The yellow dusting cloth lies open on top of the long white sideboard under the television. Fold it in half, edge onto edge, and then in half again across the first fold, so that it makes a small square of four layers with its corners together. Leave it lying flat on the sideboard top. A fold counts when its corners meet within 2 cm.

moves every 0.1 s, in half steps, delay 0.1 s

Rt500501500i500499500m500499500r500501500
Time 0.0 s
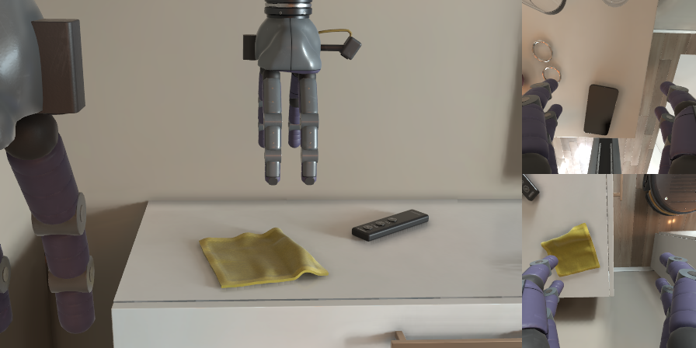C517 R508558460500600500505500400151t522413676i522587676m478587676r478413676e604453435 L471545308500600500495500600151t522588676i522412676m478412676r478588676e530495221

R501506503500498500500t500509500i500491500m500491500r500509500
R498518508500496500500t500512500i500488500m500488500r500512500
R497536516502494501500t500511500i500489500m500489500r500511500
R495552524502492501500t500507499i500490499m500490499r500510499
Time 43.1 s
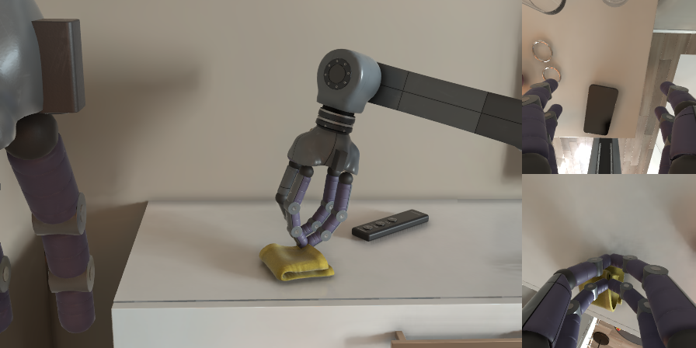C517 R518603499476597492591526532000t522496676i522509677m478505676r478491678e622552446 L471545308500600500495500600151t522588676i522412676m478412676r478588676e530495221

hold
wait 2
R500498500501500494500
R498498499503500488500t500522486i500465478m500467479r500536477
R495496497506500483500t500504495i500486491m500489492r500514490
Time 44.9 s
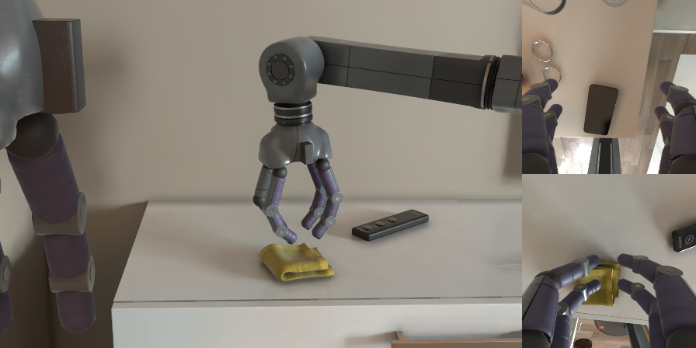C517 R516600498508600503594492532025t522478676i522522676m478522676r478477675e608536454 L471545308500600500495500600151t522588676i522412676m478412676r478588676e530495221

R501512503499500506500t500508497i500487496m500488496r500512496
R502514501498500504500t500502500i500499500m500498500r500502500
R500516500t500505499i500495498m500493498r500506498
R498514499499500502500t500496502i500506503m500505503r500495503
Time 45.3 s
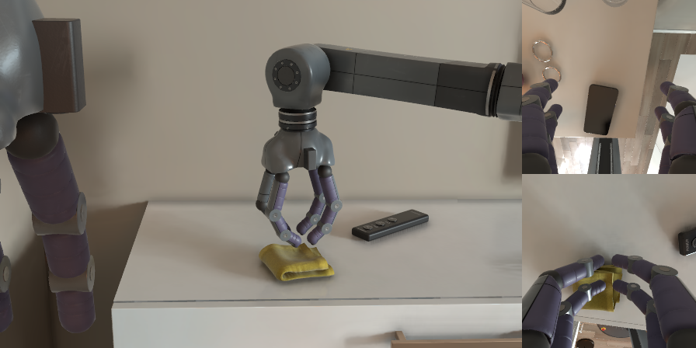C517 R516603499504600501594496532009t522485674i522513674m478514674r478486673e610538454 L471545308500600500495500600151t522588676i522412676m478412676r478588676e530495221

R500510500i500504502m500505502r500496502
Rm500505502
hold
Ri500501500r500497501
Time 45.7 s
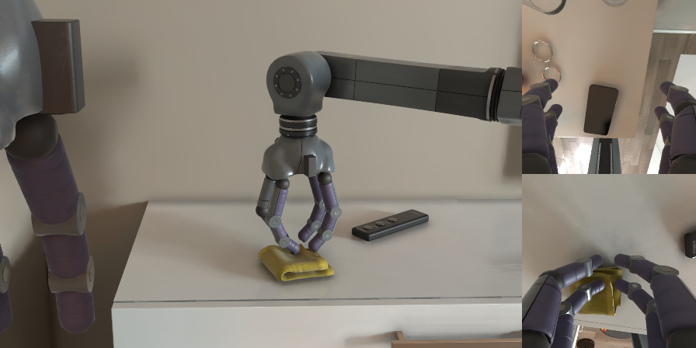C517 R516605499503600501595497533017t522482676i522518676m478518676r478483675e610539453 L471545308500600500495500600151t522588676i522412676m478412676r478588676e530495221

hold
hold
R496500498502500496500t500504500i500496500m500496500r500503501
R495500497504500491500t500505500i500495500m500495500r500504500
Rt500505500i500495500m500495500r500505500
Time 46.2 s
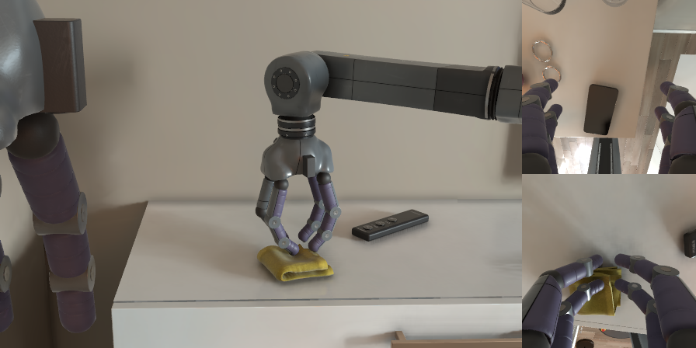C517 R516605499505600502594494532015t522483676i522517676m478517676r478483676e610538454 L471545308500600500495500600151t522588676i522412676m478412676r478588676e530495221

R496498498500500500500t500505500i500495500m500495500r500506500
R500498500496500514500t500505500i500495500m500495500
R504498502492500527500t500505500i500495500m500495500r500505500
R508498502489500532500t500505500i500495500m500494500r500506500
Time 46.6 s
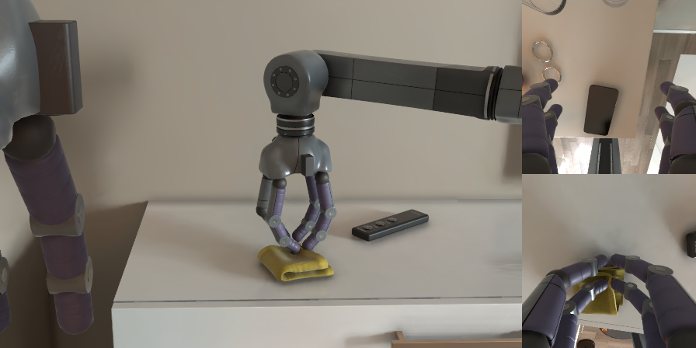C517 R515605499500600500595499533002t522490676i522511676m478511676r478488676e610539454 L470545308500600500495500600151t522588676i522412676m478412676r478588676e530495221

R508498502489500532500t500505500i500495500m500494500r500506500
R504498502490500526500t500506500i500494500m500493499r500507499
R502498501493500519500t500506499i500493499m500492498r500509498
R500498500497500512500t500505498i500493497m500491497r500510496
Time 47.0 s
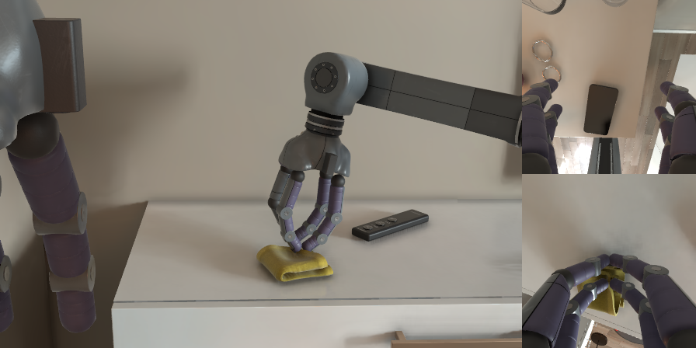C517 R516604499479597492592523532000t522493677i522509678m478509678r478490678e619549448 L471545308500600500495500600151t522588676i522412676m478412676r478588676e530495221

Rt500514493i500479490m500478490r500523489
R500490500t500524487i500466480m500465480r500536479
R498480499t500530482i500458472m500457471r500545470
R495474497i500458472m500457471
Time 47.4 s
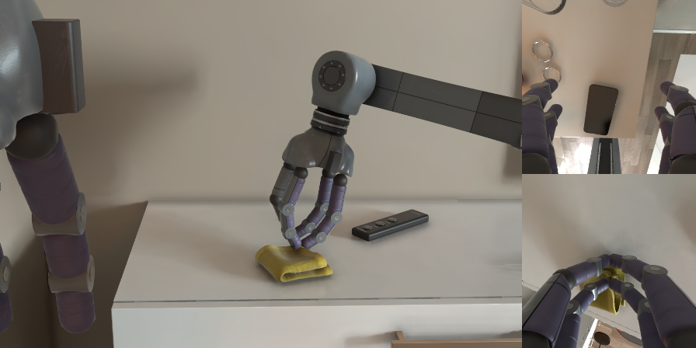C517 R516603499475597492591526531000t522495677i522508677m478508677r478491678e621551447 L471545308500600500495500600151t522588676i522412676m478412676r478588676e530495221

R492474498
R496482500r500544471
R498494499
hold
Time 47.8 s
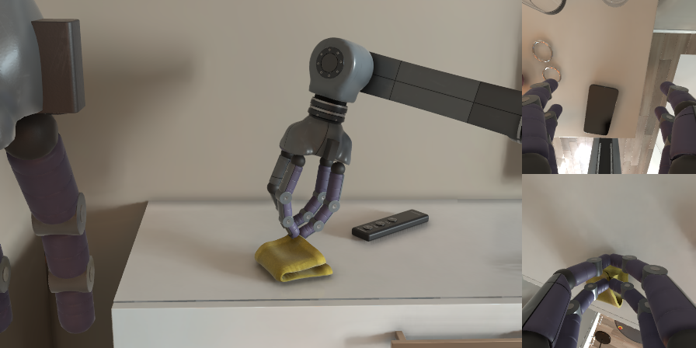C517 R514598499475597492591526531000t522496676i522508677m478508677r478491678e620550448 L471545308500600500495500600151t522588676i522412676m478412676r478588676e530495221

hold
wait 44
R510508502498500510500
R517516506494500517500
R517520506495500515500
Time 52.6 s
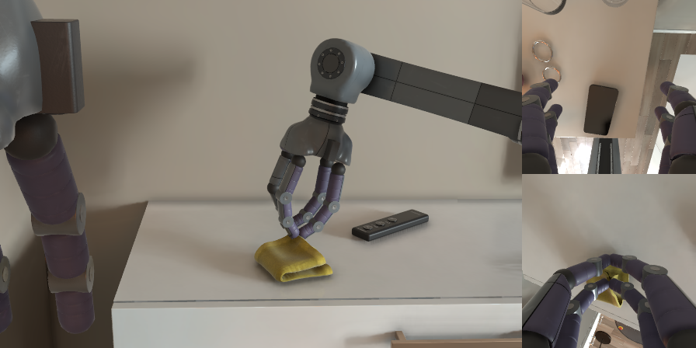C517 R515599499473596491590529531000t522496676i522508677m478508677r478491678e621551447 L470545308500600500495500600151t522588676i522412676m478412676r478588676e530495221

R513516506497500512500e510526483
Rm500460473r500541472e505518489
R502502501
hold
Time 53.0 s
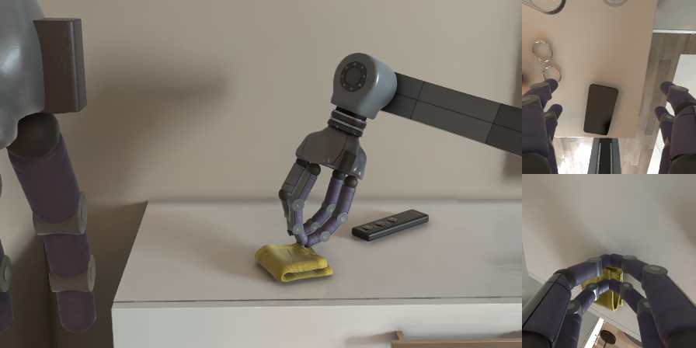C517 R517603500464593488588538530000t522496676i522508677m478506676r478494677e624557443 L471545308500600500495500600151t522588676i522412676m478412676r478588676e530495221

hold
Rt500498499i500498499m500501499r500500499
Rt500497499i500499499r500499499
Ri500500499m500501499
Rt500506497i500490495m500491496r500510495
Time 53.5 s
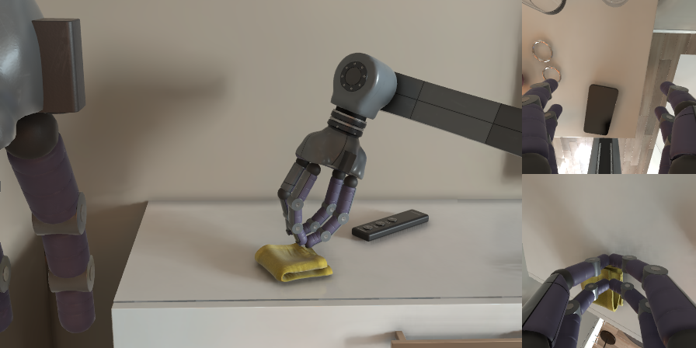C517 R518603500464593488588537530000t522492676i522508677m478508676r478492677e624557443 L471545308500600500495500600151t522588676i522412676m478412676r478588676e530495221

R498500499502500492500t500505497i500492496m500493496r500508496
R496498498506500483500t500497499i500502498m500502498r500498498
R495496497510500474500t500488500i500511500m500511500r500489500
R494496495511500468500t500487501i500513501m500513501r500487501
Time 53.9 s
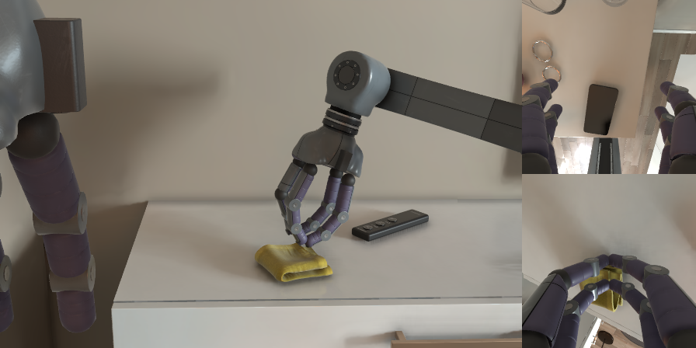C517 R517603500470595490590531531000t522492675i522508676m478508675r478492675e622554445 L471545308500600500495500600151t522588676i522412676m478412676r478588676e530495221

R492490494511500468500t500491501
R492488494512500466500r500495500
R492490494512500466500i500501500m500501500r500499500
R491490496512500466500t500501500
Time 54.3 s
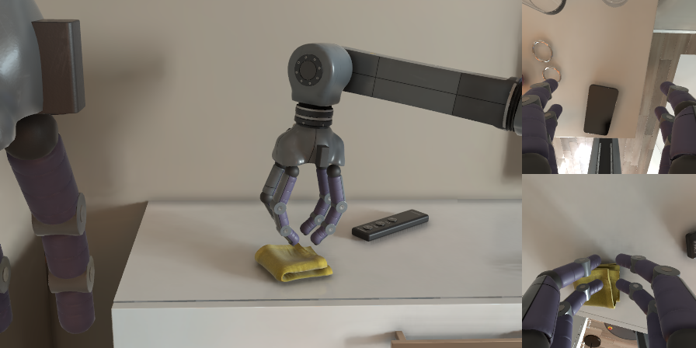C517 R517601499495600499594505533022t522479676i522520676m478520676r478480676e614543452 L471545308500600500495500600151t522588676i522412676m478412676r478588676e530495221

R494492499508500475500
R497494501m500499500
Rt500501500i500499500r500501500
R503500499500500500500m500499500
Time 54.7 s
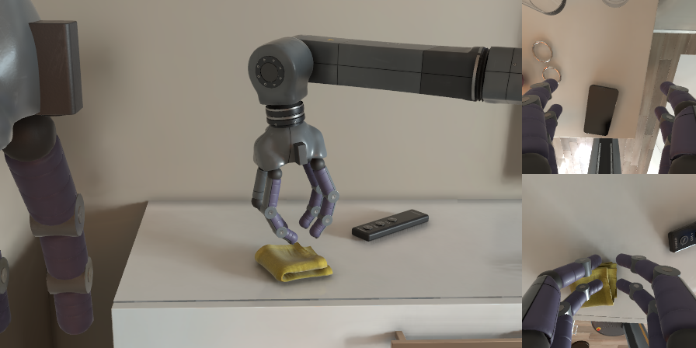C517 R516600499513599505594486532021t522480676i522520676m478520676r478480676e605532456 L470545308500600500495500600151t522588676i522412676m478412676r478588676e530495221

hold
hold
hold
R494502499501496498500
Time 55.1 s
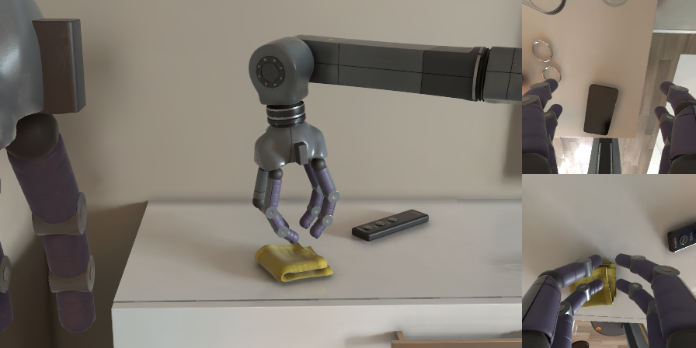C517 R516600499514599505594486532019t522481676i522519676m478520676r478481676e605532456 L470545308500600500495500600151t522588676i522412676m478412676r478588676e530495221

R488504501502490496500
R488508503502490496500
R491512500502494496500
R496514500
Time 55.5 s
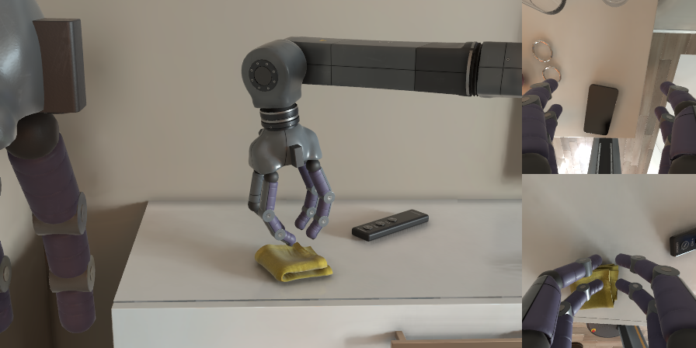C517 R514601499515599506591483537019t522481676i522519676m478519676r478481676e603529456 L471545308500600500495500600151t522588676i522412676m478412676r478588676e530495221

R500514500
R500512500
R500508500
R500504500
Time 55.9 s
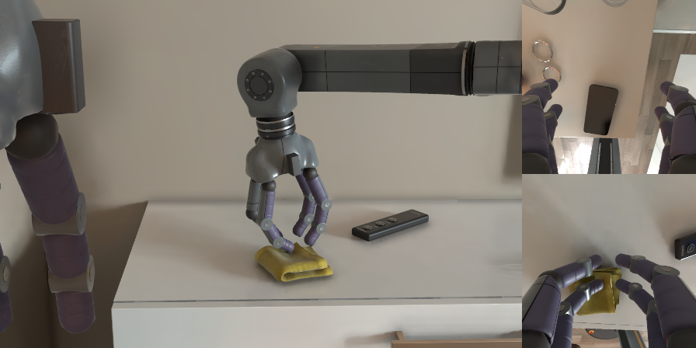C517 R514604499517598507591482538019t522481676i522519676m478519676r478481676e601528456 L471545308500600500495500600151t522588676i522412676m478412676r478588676e530495221

hold
hold
R497502496501500498500t500504500i500495500m500496500r500505500
R495502496503500495500t500505500i500494500m500495500
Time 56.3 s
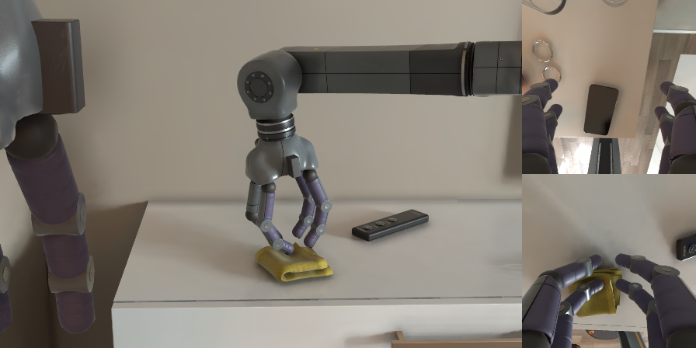C517 R514605499516598507591482538019t522481676i522519676m478519676r478481676e601528456 L471545308500600500495500600151t522588676i522412676m478412676r478588676e530495221

R493500497503500493500t500505500i500494500m500495500r500505500
R493502497503500493500t500502499i500496498m500497499r500503499
R497500501t500508497i500488495m500489496r500511496
Rt500502499i500496499m500496499r500503499
